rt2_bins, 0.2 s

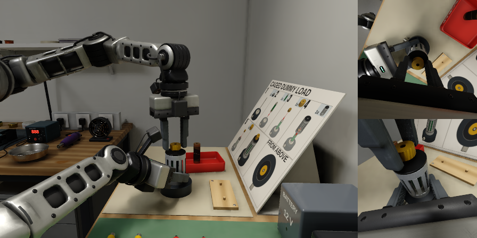R 536 -2 45, 67 61 -42, 67 -74 0, 51. L 536 1 126, 1 0 -100, 96 27 1, 37. Camera 484 -568 319, 11 97 -22, 99 -11 -1

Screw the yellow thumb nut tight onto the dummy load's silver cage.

0 128 128 128 128 128 128 160 128 128 128 128 128 156 242
